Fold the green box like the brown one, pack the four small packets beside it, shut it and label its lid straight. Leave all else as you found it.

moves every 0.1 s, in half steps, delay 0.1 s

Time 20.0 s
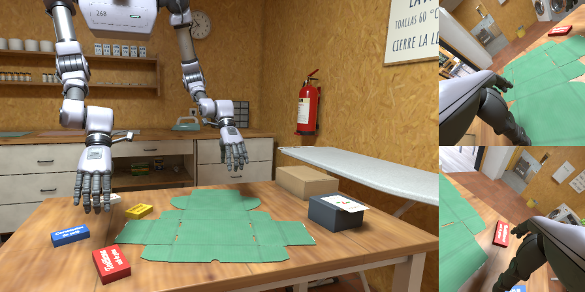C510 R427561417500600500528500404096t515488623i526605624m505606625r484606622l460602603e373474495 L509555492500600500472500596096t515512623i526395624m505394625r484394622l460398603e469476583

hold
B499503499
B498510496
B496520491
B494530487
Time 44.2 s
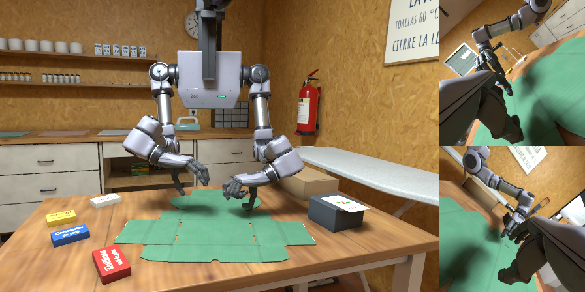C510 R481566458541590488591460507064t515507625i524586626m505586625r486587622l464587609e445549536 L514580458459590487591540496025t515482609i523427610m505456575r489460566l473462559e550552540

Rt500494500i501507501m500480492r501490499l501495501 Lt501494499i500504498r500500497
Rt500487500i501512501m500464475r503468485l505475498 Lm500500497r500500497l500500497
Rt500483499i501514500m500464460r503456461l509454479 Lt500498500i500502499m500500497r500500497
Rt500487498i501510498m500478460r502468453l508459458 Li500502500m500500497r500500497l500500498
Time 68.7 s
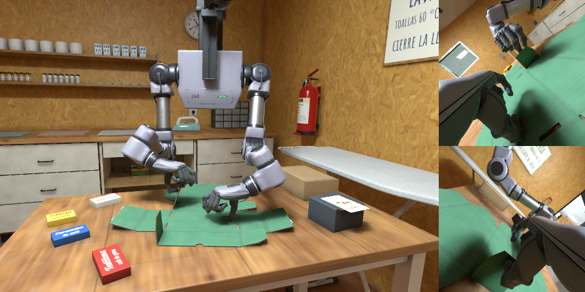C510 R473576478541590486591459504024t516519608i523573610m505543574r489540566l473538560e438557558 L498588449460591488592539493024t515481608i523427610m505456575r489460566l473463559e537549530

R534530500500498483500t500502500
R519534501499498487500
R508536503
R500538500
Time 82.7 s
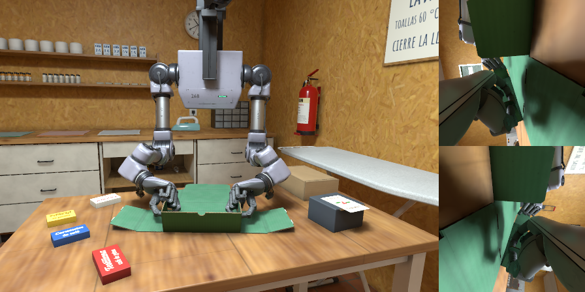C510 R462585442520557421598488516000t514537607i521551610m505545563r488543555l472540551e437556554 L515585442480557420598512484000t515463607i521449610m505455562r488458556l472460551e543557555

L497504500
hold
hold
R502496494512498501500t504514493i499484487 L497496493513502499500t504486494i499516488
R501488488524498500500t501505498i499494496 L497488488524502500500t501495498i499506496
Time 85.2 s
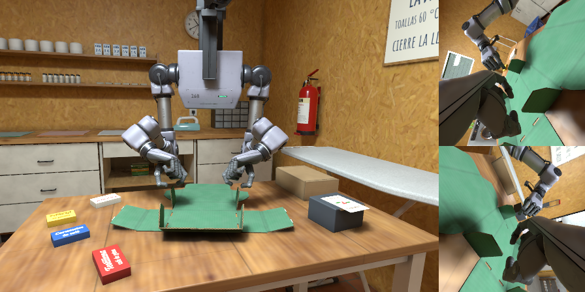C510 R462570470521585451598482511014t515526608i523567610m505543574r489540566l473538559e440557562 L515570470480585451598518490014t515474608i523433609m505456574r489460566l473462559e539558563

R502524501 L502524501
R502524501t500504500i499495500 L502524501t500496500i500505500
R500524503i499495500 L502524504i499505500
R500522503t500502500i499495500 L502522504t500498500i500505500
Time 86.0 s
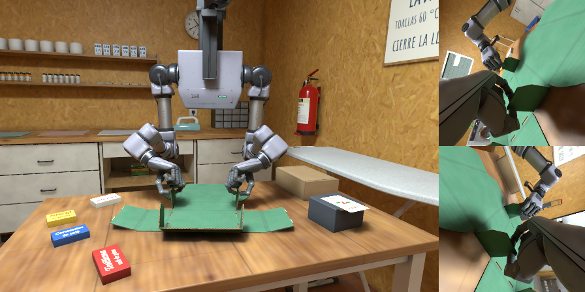C510 R462578470521585451598482511002t516532608i522555610m505543574r489540566l473538559e440558565 L516577471479585451598518490002t516468608i522445610m505456574r489460566l473462559e541558566

Rt500504500 Lt500496500
R501502498t500504500 L500502500t500496500
R504508498t501506497i500494496m500500499r500500499l500500499 L497508498t501494497i500506496m500500499r500500499l500500499
R508512496503500500500t502513492i499487490m500500497r500500497l500500498 L495514496503500500500t502487492i499513490m500500497r500500497l500500497
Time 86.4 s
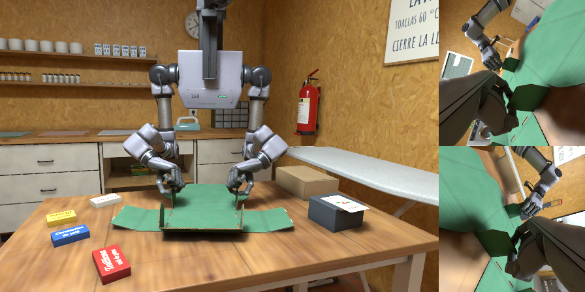C510 R462578470521585451598482511000t515536609i521551610m505543574r489540566l473538559e440558565 L516578471479585451598518490000t515464609i521448610m505456574r489460566l473462559e541558566

R505510486517500500500t504519488i499482486l500500497 L498510486517500500500t504481488i499518485
R502506477534500500500t504518490i499483488m500500497r500500497 L499506477534500500500i499517487m500500497r500500497
R502506467542498500500m500500497r500500497l500500498 L499506467542502500500t504482491i499518487m500500497r500500497l500500498
R500508466542498500500m500500497l500500498 L500508466543502499500m500500497l500500498
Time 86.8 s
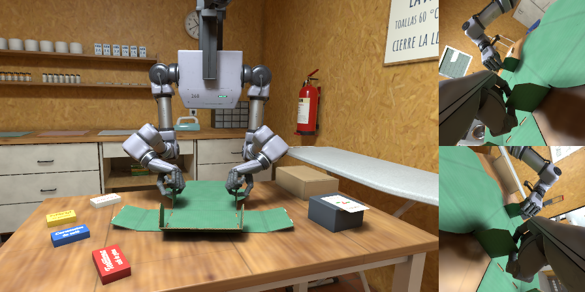C510 R463579469521590462598481508000t515537607i521551608m505543571r489540563l473538556e441557558 L515579469479590461598519493000t515463607i521449608m505456571r489460563l473462557e540557559

R499512470540498499500m500500497r500500497l500500498 L502512470540502499500m500500497r500500497l500500498
R498514472534498500500 L501514471534502500500m500500497l500499498
R500516473527500500500t503518490m500500497r500501497l500501498 L502516474527502500500m500500497r500499497l500499498
R500518473521500498500 L502520474522500501500
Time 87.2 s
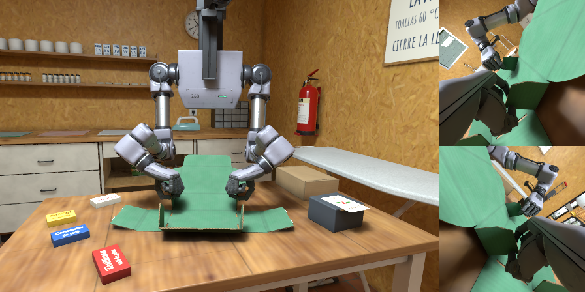C510 R463580463520597489598480503000t516537608i521551608m505543567r489540559l473538554e440553542 L515580463479597488598521498000t516463608i521449608m505456567r489460559l473462554e542554543

R500520476516498499500m500500497l500501498 L500522476514500501500t503481489i499517488m500500497r500499498l500499498
R498522479510498500500m500501498r500501499 L501524478510502500500
R498526482508500499500 L501526481510502500500
R499528484508500499500t502519489m500501499r500501499l500501499 L502528484509502501500t502481488m500499499r500499499l500499499
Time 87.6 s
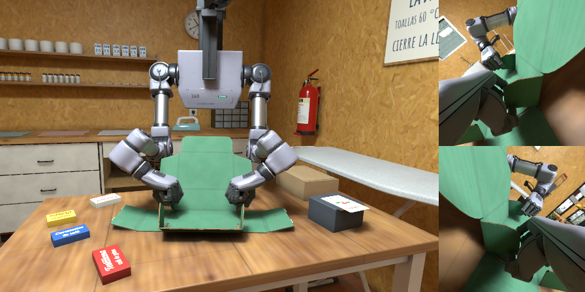C510 R463584458521598501598479500000t517537608i521550608m505544564r488541557l473539552e438550533 L515583458479598501598521501000t517464608i521450608m505456564r488459557l472461552e542551534

R500520490 L501520491
L503508500500500500500
hold
hold
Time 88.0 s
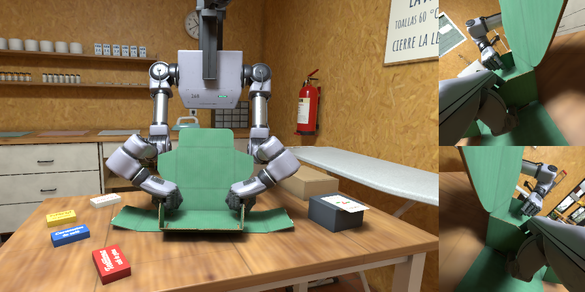C510 R463587456521598505598479499000t516537608i521550608m505545563r488542556l472540551e438548529 L515587456479598505598521502000t516464608i521450608m505455562r488458556l472460551e543550530

hold
R500496507497498500500t501514492i499488493r500501500 L501496508497502500500t501485491i499512492r500499500
R499488514494498501500t500505498i499495498 L501488513493502500500t500495498i499505498r500499500
R500484517493500500500t500499500i500500499r500499500 L501484516493500500500t500501500i500501500r500501500
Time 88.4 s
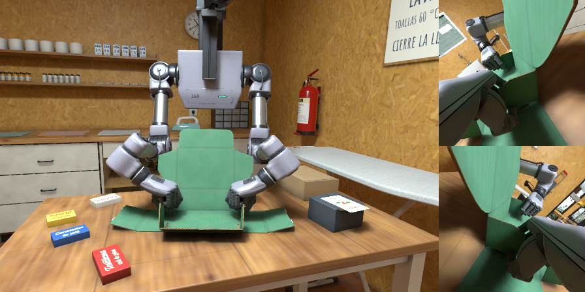C510 R463586456520598504598480500000t516537608i521550608m505545563r488542556l472540551e438548530 L515585456479598504598520501000t516463608i521450608m505455562r488457556l472460551e543550531

R500482517494500498500i500501500r500499500 L500482517494500501500i500499500r500501500
R501484516t501499500 L500484517t501501500
R499484514498500499500t500499500i500501500 L499484514497502500500t500501500i500499500
R500470510t500497500i500503500 L499470512t500503500i500497500
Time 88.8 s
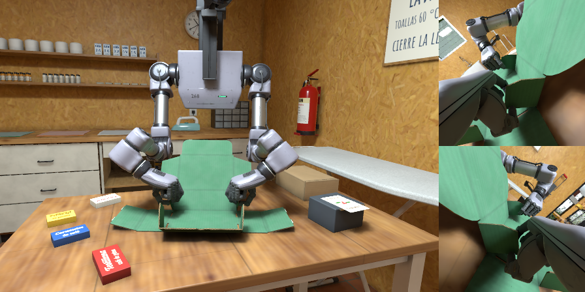C510 R463582460521598501598479500000t516535608i521552608m505545563r488542556l472540551e438550534 L515582460480598500598520501000t516465608i521449609m505455562r488458556l472460551e543552535

R500452510t500492501i501510500m500499503r500499503l500499502 L498452506500500503500t500507500i501490500m500501503r500501503l500501502
R501436513499500494500t499490500i501513501m500499507r500499505l500499504 L498436489504496505500t499510501i501487500m500501506r500501505l500501504
R499430522501500488500t499492501i501511501m500498507r500500507l501498505 L497428466507494510500t499508500i501489501r500501505l500501504
R494440535501500478500t500497500m500500506r500499506l500499505 L491436437510490520500t500503500m500500506r500501506l500501505
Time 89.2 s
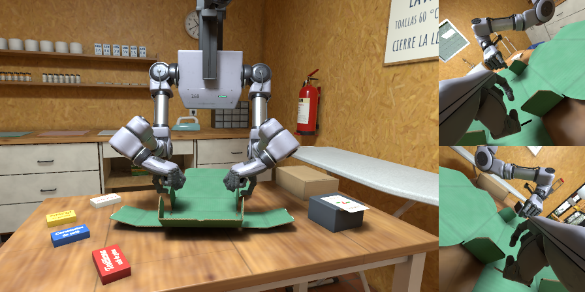C510 R463571463524597500597476500011t516527609i522563609m505543568r489541560l473539554e438551535 L515571459477597501597523502011t516473609i522438609m505456567r488459560l473461554e543551534

R493456547501500471500t500501500m500500505r500499504l500499504 L487450412514486528500t500499500m500500506r500501505l500501504
R493466557500498466500r500499503l500500503 L485460401518484533500m500500505l500501504
R495470555502498467500 L486466406517484532500t500499500i500499500r500500502
R497482535501500478500 L493478441509488519500
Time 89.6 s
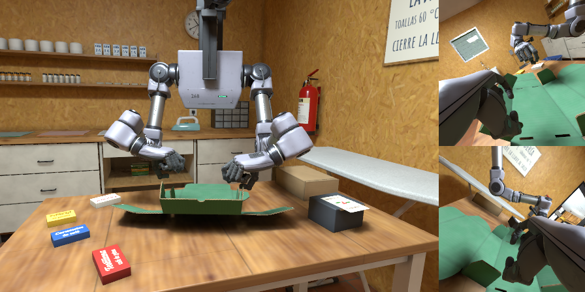C510 R463561473543590500590457501014t516526609i523566609m505543574r489540565l473538559e425554544 L512559441457590509590541515014t516474609i523434609m505457573r489460565l473462559e549543518

R499494512
hold
hold
L498502499499500502500
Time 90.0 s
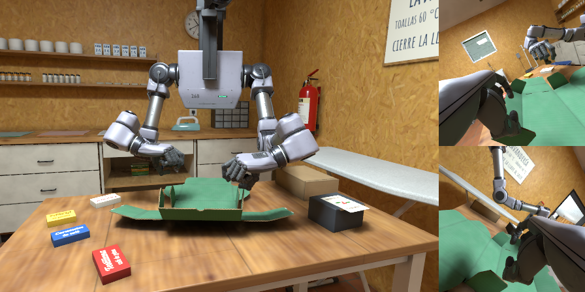C510 R463559476548588500588452501013t516526609i523566609m505543574r489540566l473538559e418554549 L511557436452587509587545520014t516474609i523433609m505456574r489460566l473462559e551539513

hold
L500500500
hold
Lt508496502i501493504m500500504
Lt531480501i502476510m500495525r500500513l500501504
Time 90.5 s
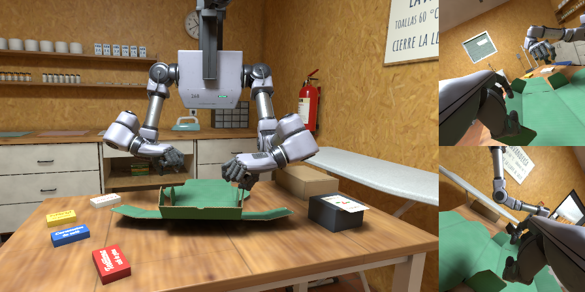C510 R463559476548587500587452500013t516526609i523566609m505543574r489540566l473538559e418554549 L511557436452587509587546519014t516474609i523433609m505456574r489460566l473462559e551539513

Lt545461492i505444501m500457550r499483543l500497521
Lt540446477i506438487m500404533r495434551l494466543
Lt513443466m500399501r492404522l486428531
Lt491457472i502481488m500434477r492414487l483420501
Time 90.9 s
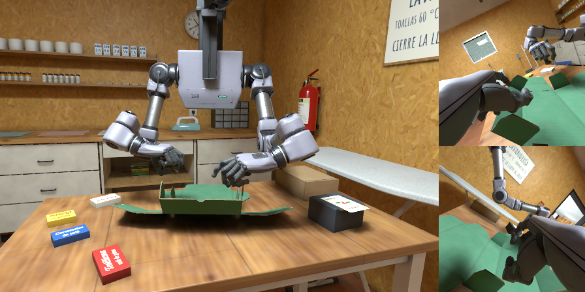C510 R463559476548587500587452500013t516526609i523566609m505543574r489540566l473538559e418554549 L511557436452587509587546519027t563439603i528380614m505414626r488442611l473458585e551539513

Lt487477485i501493493
Li501494494m500494493r499486489
Lt497498499r500496496
Rt508504502i501507504m500500504
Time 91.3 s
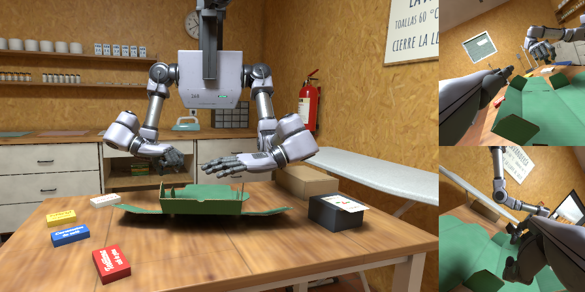C510 R463559476548587500587452500013t516526609i523566609m505543574r489540566l473538559e418554549 L511557436452587509587546519028t557397575i530359599m505348603r480356599l456379587e551539513

Rt530520501i502524510m500505524r500500513l500499504
Rt545539492i505557501m500542550r499518542l500503522
Rt540554477i506563487m500595534r495566551l494534543
Rt513557466m500599504r492596522l486572531 Lt501500500
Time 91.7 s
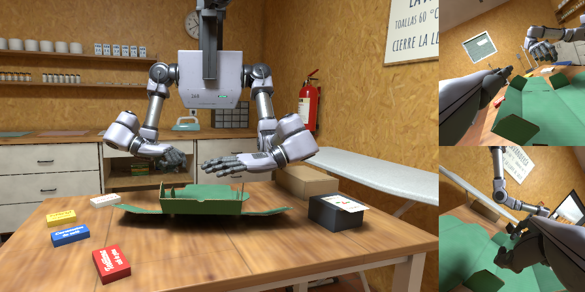C510 R463559476548587500587452500019t555552608i526608618m505563616r489546597l473537574e418554549 L511557436452587509587546519029t556396575i530357597m505347602r480355597l456378586e551539513

Rt491542472r492586487l483580501
Rt487522485i501508492
Ri501506494m500509491r499514489
R500504500t497503499r500504497l499504495 L502502501t498499500
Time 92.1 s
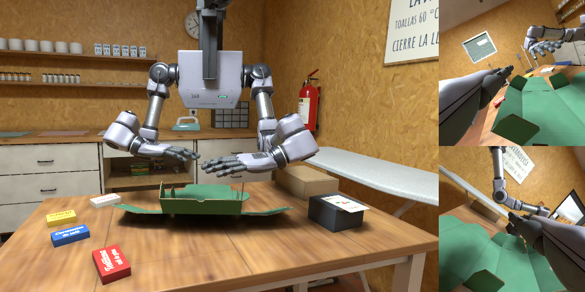C510 R463559476548587500587452500027t558601576i530639601m505648608r480641601l457618590e418554549 L511557436452587509587546519030t557397575i530357597m505347602r480355597l456378586e551539513

R500536503r500501499 L499528519
R500576507 L498560540500502500500
R500584510t501500500r500502498 L498574533t501500500
R500570507500502500500t500500499r500502497 L500568507
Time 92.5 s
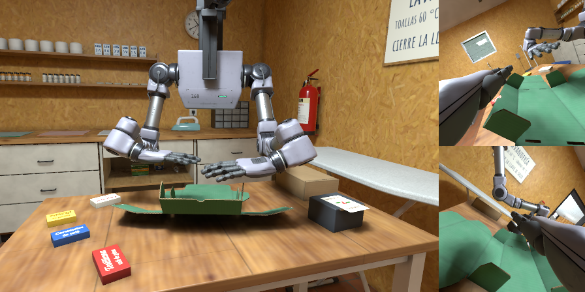C510 R463567476549587500587451501029t555604575i530643597m505653602r480643600l456622585e420555551 L510564440452587509587546519029t556396575i530357597m505347602r480355597l456378586e551542517

R500554497 L501558478
R500548497t499500500 L499554467t499500500
R500548500t498501500 L497556466t498499500
R500548500t499500500 L499554470
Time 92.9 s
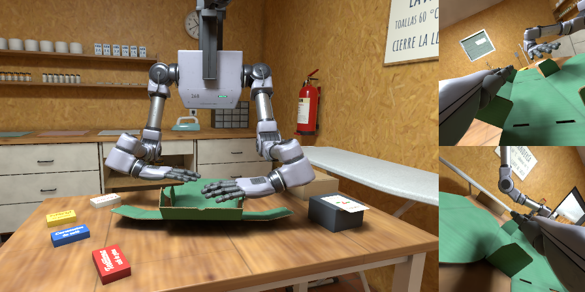C510 R463580477549587500587451500030t557603574i530643597m505653602r480642601l456622585e422556554 L510577438451587510587546519030t557397574i530357597m505347602r480355597l456378586e550540514

R500542500t499500500r500503497 L501544478t500499500
R501532498t501500500 L501532488t500500499
R500516483t501500500r500503496 L501522498t501500500
R498506462r500502497 L502512501
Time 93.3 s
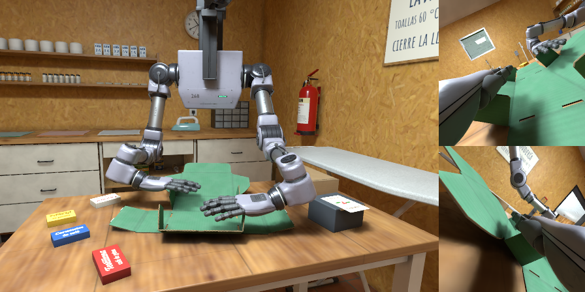C510 R463589477549587499587451500030t555604574i530643597m505653602r480644599l456622585e423556554 L510587433451587510587547519030t557396574i530357597m505347602r480355597l456378586e549532506

R500506448502500501500r500501499
R501510447502500501500r500499500
R502510452497500500500 Lt498499500
R502506452494500501500
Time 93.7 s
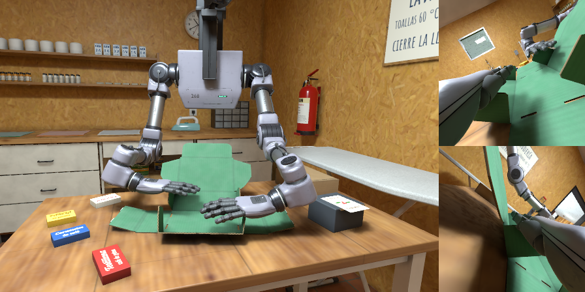C510 R463588466549587498587451501030t556604574i530643597m505653602r480646597l456622585e425554544 L511587432452587509587546518030t557397574i530357597m505347602r480355597l456378586e549532505

R501506447489500502500t497501501
R503510445484500501500t496501501 Lt501500500
R502512460484502501500 L499508514
R504512471484502501500t499500501 L500506527
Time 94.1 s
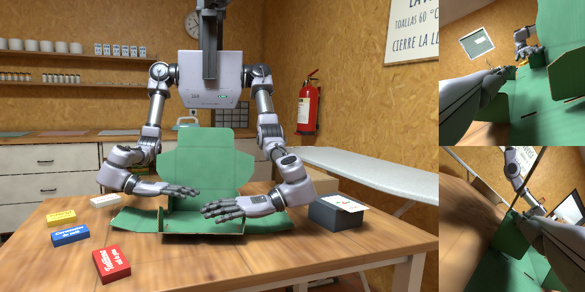C510 R463587455549587491587452505029t555605574i530643597m505653602r480644597l456622585e426550534 L511587432452587509587546518029t556396574i530357597m505347602r480355597l456378586e549532505

R502512487490500500500t500499501 L498506543t499500500
R500510497t501499501 L498510558
Rt501499501 L496514566
L496518566
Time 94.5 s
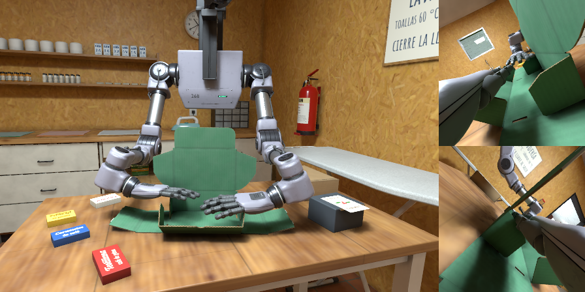C510 R464587450549586486587452508029t553605574i530643597m505653602r480644597l456622585e427549531 L510587438452588508587546518030t557397574i530357597m505347602r480355597l456378586e549540514

Rt502499501 L492524566t498499500
L493528564t501500500
Rt501499501 L494528550
Rt502499501 Lt501500500
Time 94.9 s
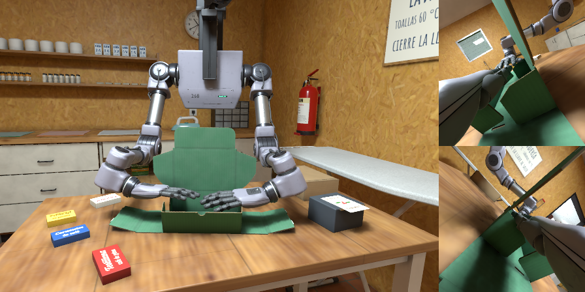C510 R464587450549586486587452508029t555604574i530643597m505653602r480644597l456622585e427549531 L509588450453588506587546517029t555396574i530357597m505347602r480355597l456378586e549548528

Rt502498501
Rt503498501 L499514509t501501500
Rt499500501
Rt496501500 Lt499500500
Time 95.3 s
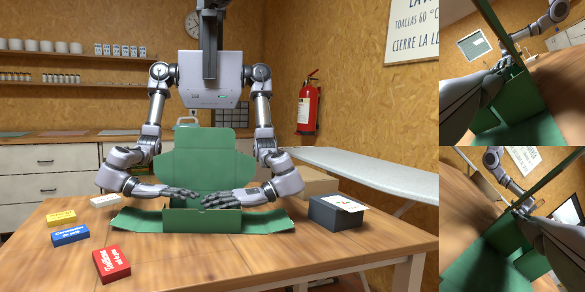C510 R464587450549586486587452508030t557603575i530643597m505653602r480644597l456622585e427549531 L509589452453588506587546517029t556396574i530357597m505347602r480355597l456378586e549549530

Rt500499500
Rt503499500
Rt507498500 Lt501502503m500510510r501509509
R498512506497500500500 Lm500512511r501511511
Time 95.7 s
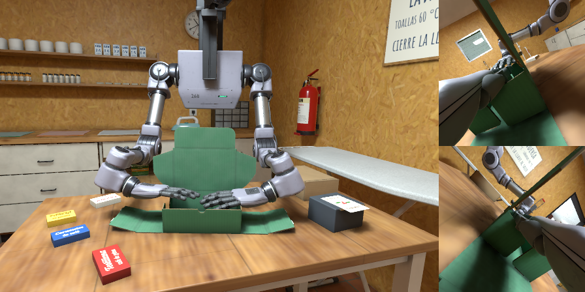C510 R464587449549586486587452508029t551605575i530643597m505653602r480644597l456622585e427549530 L509589452453588506587546517029t555396574i530357597m505347602r480355597l456378586e549549530

Rt505498500 Lt501502503m500512511r501512511
Rt505498500 Lm500513510r501513509
Lm500514509r501513509
Lm500514508r501514508
